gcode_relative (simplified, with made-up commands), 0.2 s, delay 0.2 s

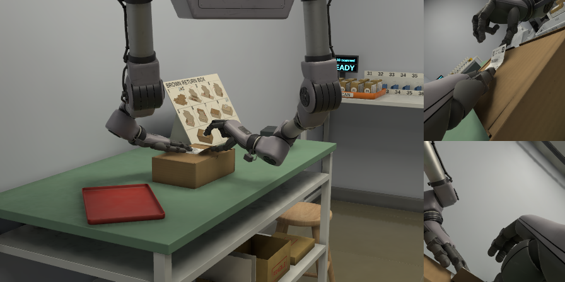R 422 -79 977, 68 61 -41, 31 27 91, 38, tips 14 17 125, 23 70 125, 5 70 125, -11 40 66, -27 38 59. L 463 63 887, 16 -26 -95, -30 91 -30, 30, tips 56 -104 74, 30 -143 97, 5 -154 101, -20 -144 98, -44 -122 86. Base. Camera -1433 476 1379, 94 -28 -21, -29 -96 0

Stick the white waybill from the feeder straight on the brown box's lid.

T1 G91 G1 X-1.2 Y-1.9 Z0.0 A-0.5 B0.3 C-0.1 S34.8
T1 M100 (thumb) 0.1 1.2 0.7
T2 G91 G1 X0.0 Y0.0 Z0.0 A0.0 B0.0 C0.0 S14.5
T2 M100 (ring) 0.0 -0.2 -1.0
